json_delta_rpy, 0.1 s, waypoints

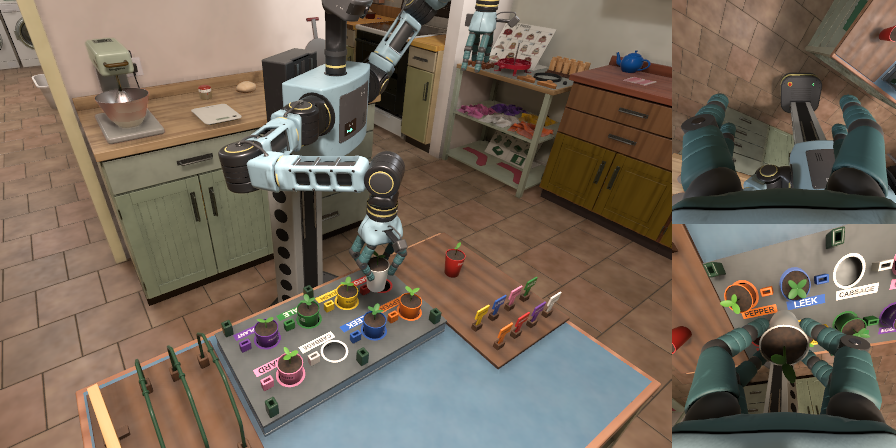R 404 -480 182, 0 1 -100, -65 -76 -1, 30, tips 19 -22 131, 19 24 131, -19 23 131, -19 -23 131. L 415 185 464, 0 0 -100, 0 -100 0, 112, tips 19 66 131, 19 -66 131, -19 -66 131, -19 66 131. Base. Camera 630 -1118 753, -38 73 -57, 89 46 1

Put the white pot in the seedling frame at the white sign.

{"right": {"position": {"x": -11.9, "y": -52.3, "z": -1.4}, "rotation": {"roll": -0.5, "pitch": 0.1, "yaw": -1.9}, "grip": 0.13, "thumb": {"thumb_x": -0.2, "thumb_y": 7.8, "thumb_z": -2.0}, "index": {"index_x": 0.0, "index_y": -13.5, "index_z": -4.0}, "middle": {"middle_x": 0.0, "middle_y": -13.3, "middle_z": -3.9}, "ring": {"ring_x": 0.0, "ring_y": 12.9, "ring_z": -4.0}}, "left": {"position": {"x": 0.0, "y": 0.5, "z": 0.0}, "rotation": {"roll": 0.0, "pitch": -0.1, "yaw": 0.0}}, "base": {"forward": -0.4, "left": -0.2, "turn_left": 0.0}}
